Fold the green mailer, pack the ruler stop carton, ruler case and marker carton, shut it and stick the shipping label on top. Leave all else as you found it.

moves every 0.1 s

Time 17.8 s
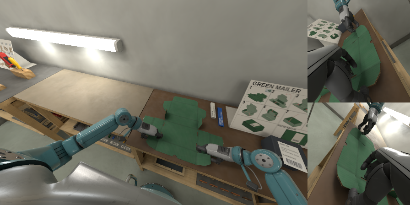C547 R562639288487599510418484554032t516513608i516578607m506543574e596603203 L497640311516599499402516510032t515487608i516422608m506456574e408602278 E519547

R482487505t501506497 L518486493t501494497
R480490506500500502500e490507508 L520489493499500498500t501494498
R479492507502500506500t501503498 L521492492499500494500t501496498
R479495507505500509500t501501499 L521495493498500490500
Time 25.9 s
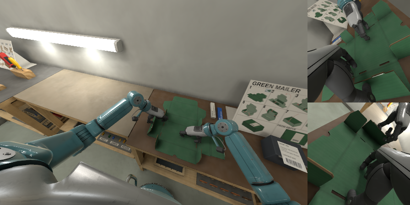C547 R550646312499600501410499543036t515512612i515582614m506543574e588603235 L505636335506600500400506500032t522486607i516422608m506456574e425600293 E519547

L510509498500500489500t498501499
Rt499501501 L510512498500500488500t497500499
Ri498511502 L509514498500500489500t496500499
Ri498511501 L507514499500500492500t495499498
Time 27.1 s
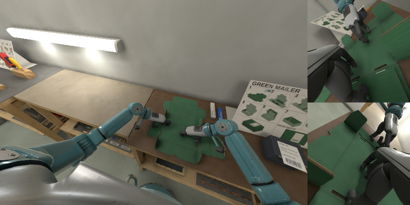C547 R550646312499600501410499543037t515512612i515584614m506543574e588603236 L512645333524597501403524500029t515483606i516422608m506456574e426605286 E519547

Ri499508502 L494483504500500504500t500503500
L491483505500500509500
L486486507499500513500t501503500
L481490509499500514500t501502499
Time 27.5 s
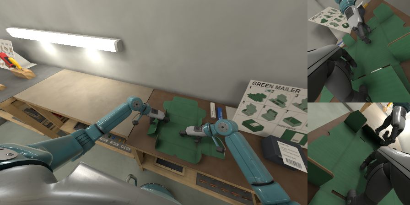C547 R550646312499600501410499543037t515512612i515584614m506543574e588603235 L507638334513599501401513500031t515485607i516422608m506456574e424602291 E519547

Ri499508503 L486495507499500509500
Rt498501501 Lt501500499
Ri499508503 L500501502500500501500t501499500
hold
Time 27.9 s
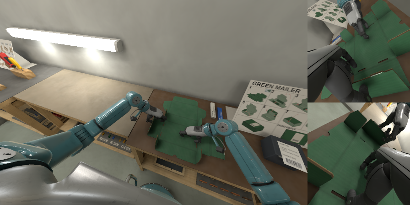C547 R550646312499600502410498543037t515512612i515583614m506543574e588603235 L503637336505600500400505500030t516485607i516422608m506456574e423600293 E519547

hold
Ri499508502
hold
L501502502
L502502502t500499499
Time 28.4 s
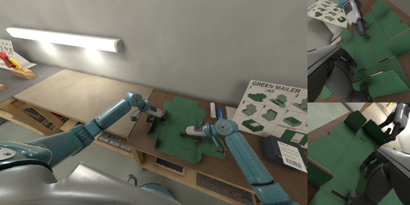C547 R550646312499600502410498543037t515512612i515583614m506543574e588603235 L503637336505600501400505500030t516484607i516422608m506456574e424600293 E519547

hold
Rt497501500i499507502
Lt499500500
hold
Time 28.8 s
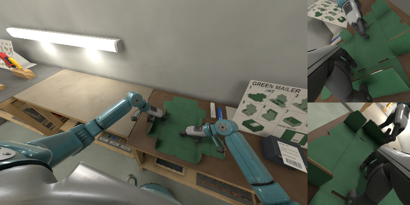C547 R550646312499600502410498543036t514512612i515583614m506543574e588603235 L504637336505600501400505500029t516483607i516422608m506456574e424600293 E519547

Rt498501501 L500502503500501502500i501505500
L499503505500502505500
L499502506499503506500i500505500
L498501507i500505500
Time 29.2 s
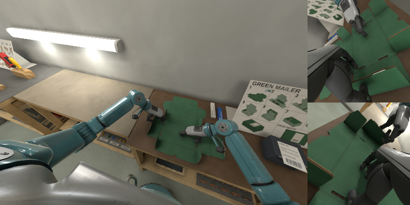C547 R550646312499600502410498543036t514512612i515583614m506543574e587603235 L503637337499600500400499503027t516484607i517427608m506456574e426598296 E519547

L498500508i500505500
L498500509i501505500
L499499508i501505500
L499499508i501505500
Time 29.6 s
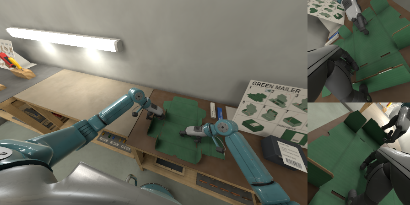C547 R550646312499600502410498543036t514512612i515583614m506543574e587603235 L502637340498600500400498503024t516484607i518433608m506456574e427597297 E519547

L498500508i500505500
Rt499500501 L499500508i500505500
L499499509i500505500
L499500509i501505500
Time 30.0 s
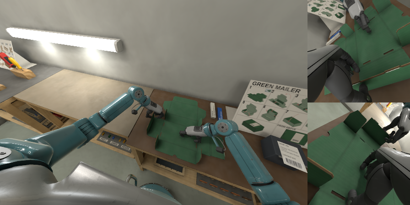C547 R550646312499600502410498543036t514512612i515583614m506543574e587603235 L502636343498600500400498503021t516484607i518439608m506456574e427596299 E519547

L498501508i501505500
L498501508i501505500
L499500508i500505500
L499500507i500505500
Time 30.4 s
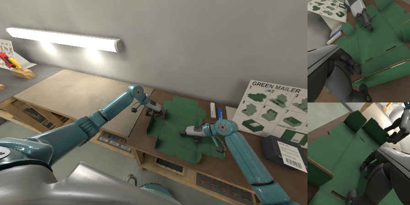C547 R550646312499600502410498543036t514512612i515583614m506543574e587603235 L501636346498600500400498503018t516484607i519445608m506456574e428595300 E519547

L499501506i500501500
L499502504t501496499i501502498m500500499
Ri498508503 L499501502t501498500i501503500m500500501
Lt501495500i500503500
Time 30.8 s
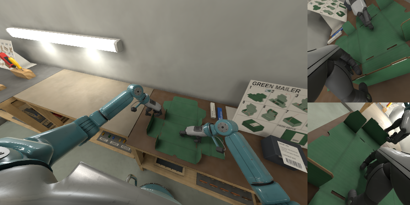C547 R550646312499600502410498543036t514512612i515583614m506543574e587603235 L500636347498600500400498503014t516481606i520448608m506456574e428595301 E519547

L500501501t501495500m500500501
Rt500500501
Lt501495500
Ri499509502 Lt500495500
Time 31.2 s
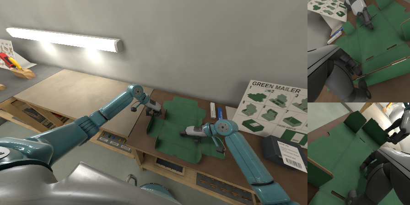C547 R550646312498600502410498543036t514512612i515582614m506543574e587603235 L500636347498600500400498503008t517475607i519449608m506456575e428595300 E519547

Lt500495500
Lt500495500
Lt500495500
Lt500495500
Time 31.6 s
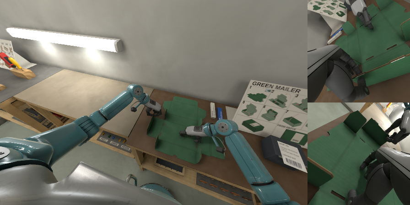C547 R550646312498600502410498543036t514512612i515583614m506543574e588603235 L500636347498600500400498503002t517469607i519449608m506456575e428595300 E519547

Lt500495500
Lt500494500
Lt500494500
Ri499509502 Lt500499499i500501499
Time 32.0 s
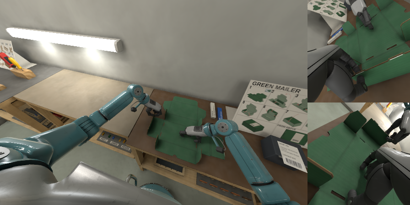C547 R550646312498600502410498543036t514512612i515583614m506543574e588603235 L500636347498600500400498503000t517464607i519448608m506456575e428595300 E519547

Lt501496497i501505497m500500498
Lt501493495i502509495m500500497
Lt501490494i502510494m500500497
Li502509494m500500497
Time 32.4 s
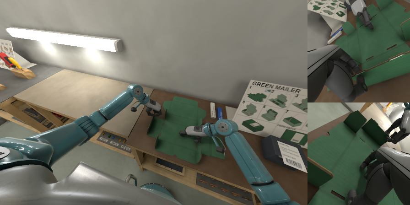C547 R550646312498600502410498543036t514512612i515583614m506543574e587603235 L500636347498600500400498503000t517465607i519450608m506456572e428595300 E519547

L499500502t501488494i502510493m500500497
Ri498510502 L495497503500501499500m500500497
L495493504500502498500t502489494m500500497
L500488502500504498500
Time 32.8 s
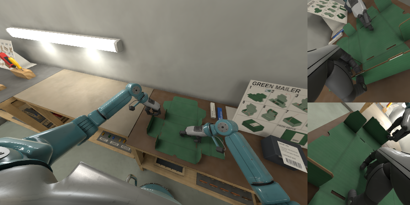C547 R550646312498600502410498543036t514512612i515583614m506543574e588603235 L499633347500600500400500505000t517464607i520450608m507456568e427594301 E519547

L506484499500506497500m500500497
L511482498500506497500
L515482496499506497500m500500497
L519483495499505497500
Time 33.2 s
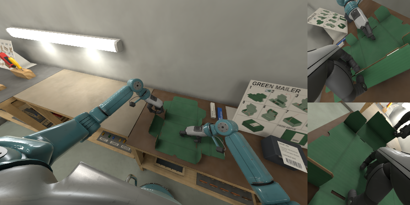C547 R550646312498600502410498543036t514512612i515583614m506543574e588603235 L504626345505600500401505515000t517464606i520450608m507456565e429593303 E519547

L523485494499504499500t502490495m500499497
L527488492
L529493492500500501500
L531497491500500502500
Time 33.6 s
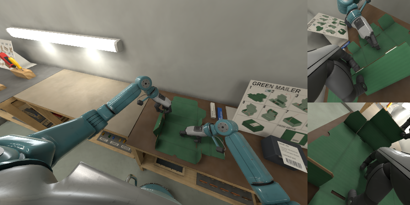C547 R550646312498600502410498543036t514512612i515583614m506543574e588603235 L515621341504600500402504517000t517464606i520448609m507455563e436591305 E519547

L532502491500500502500
L531507491500499502500
Ri499510502 L529511492501499501500t502491496i502513490
L527514493501500501500
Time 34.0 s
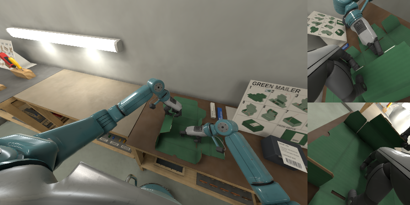C547 R550646313498600502410498543036t514512612i515583614m506543574e588603235 L528624337500600501401500517000t517463604i519446611m507455563e446591306 E519547

Rt500499502 L524516494
L519516496t503492499i503515488
L508510500
L491496506t502491499i502513490
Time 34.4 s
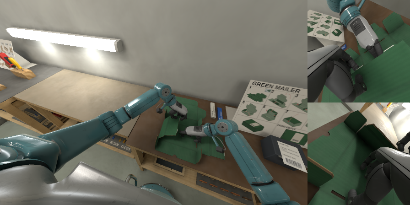C547 R550646313499600502410498543036t514513612i515583614m506543574e587603236 L533627335500600501402499518000t517463603i518446611m507455563e452592304 E519547

L476486511499499498500
Rt499498501 L467485514499499497500i503514489
L464489515499500497500
L466495514499500498500
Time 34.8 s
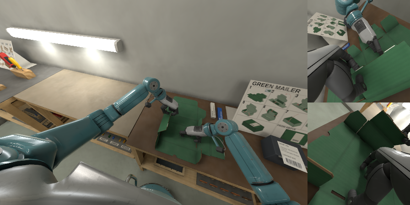C547 R550646313499600502410498543036t514512612i515583614m506543574e588603236 L520621339503600500402503517000t517463605i519447610m507455563e442591306 E519547

L470500512499500498500
Ri499509502 L475503511499500498500t502490496i502512492
Rt499498501 L481505509
hold
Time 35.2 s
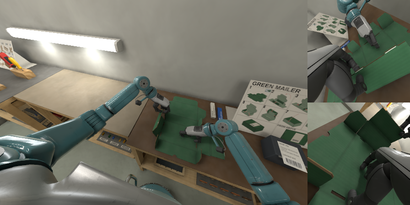C547 R550646313499600502410498543036t514512612i515583614m506543574e588603235 L511622343505600500402505517000t517463605i519448609m507455563e435591305 E519547

L497502503
hold
L500501502t502490494i502510494
hold
R501510499t501504496i500498495 Lt501493497i501506497
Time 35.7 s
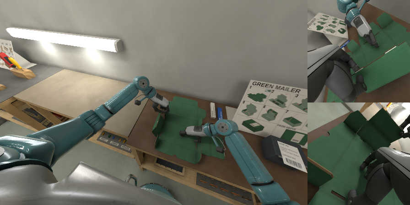C547 R550646313499600502410498543036t514512612i515583614m506543574e588603235 L511622343504600500402504517000t517463605i519449609m507455563e434591305 E519547

R502502498t501506500i501495500m500500499 Lt500499500i500501500
R505492498500503498500t502513498i502485498m500500497 L500497502t500501500i500499500
R511479499503508498500t502518496i503479495 L498486501t500502500i500499500
R517475497505512497500t501516495m500500497 L497476500t500503500i500498499
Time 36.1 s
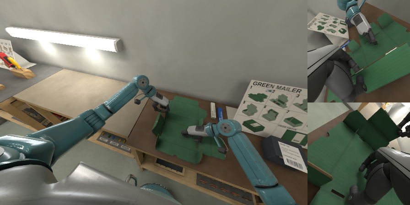C547 R552642311501600503412499548018t516524610i517570611m506544572e589603232 L510619343505600500402505517000t517464606i519447609m507455563e434591305 E519547

R519480497506512497500t500491499i499509498m500500503 L498475500t500503500i500497500
R513490499504507499500t500492499i499508499m500500502 L500486500t500507500i499490499m500501503
Rt500486500i498513500 Lt500512500i499485499m500501507
Rt500494499m500500501 Lt499516502i498482499m500502508
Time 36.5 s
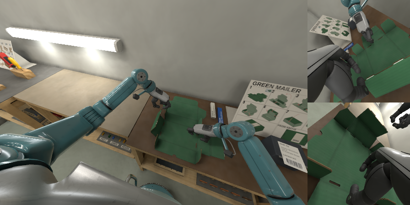C547 R558637311504600508418498557023t516520607i516573608m506543573e593603228 L510613343505600500402505517009t517471606i518439608m507456565e433588307 E519547

Lt498515507i498482501m500501507
R500500500 L500500500t497515512i498485506m500500505
Lt499509508i498490506
Lt499504502
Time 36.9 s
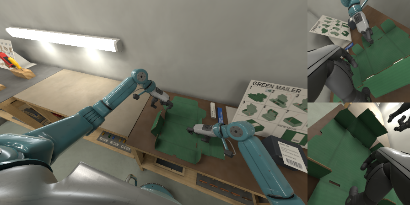C547 R558637311504600508418498557029t516516607i516577608m506543574e593603228 L510613343505600499402505517037t514489616i516419613m507457573e433588307 E519547

R504497499501502500500 L499495499t500500497m500499501
R509494497502505499500 L499489498500500499500
R518492495504509498500 L505490489t501500499
R526491494505512498500 L515497477500501501500
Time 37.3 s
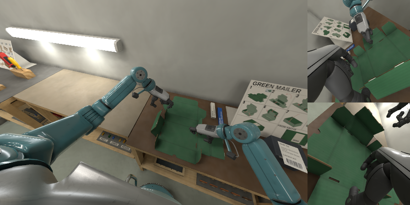C547 R562634310506599511422498563029t516516607i516577608m506543574e595603224 L511609341506600500402506517038t514489613i515417614m507456574e433588307 E519547

R532492494506514498500 L521508470500502502500
R534494493507515497500 L522518470500502501500
R534498493507514497500 L519527473500502501500
R534501493507514497500 L517532476500502501500
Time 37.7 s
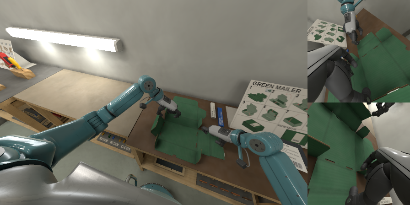C547 R576632307512598518437493577029t516516607i516577608m506543574e598602213 L519616329503600500402503520038t515489614i515417614m507456574e437593303 E519547

R534506493507514497500 L514535481500502501500
R533510492507515497500e493504473 L511537485500502501500
R529515493507515497500 L507540489500501501500
R523521495507514497500 L505541492500501501500
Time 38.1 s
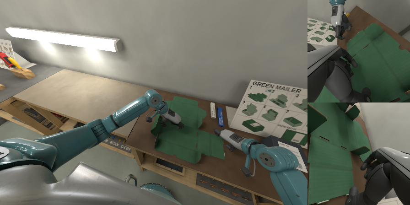C547 R590635304521595525455487588029t516516607i516577608m506543574e596603201 L524632322501600499402501522038t515489614i515417614m507456574e439598297 E519547

R516521497505511498500 L503533496501501501500
R508516499503508498500 L501521498501501501500
R502509500502505499500 L500514500
L500514500
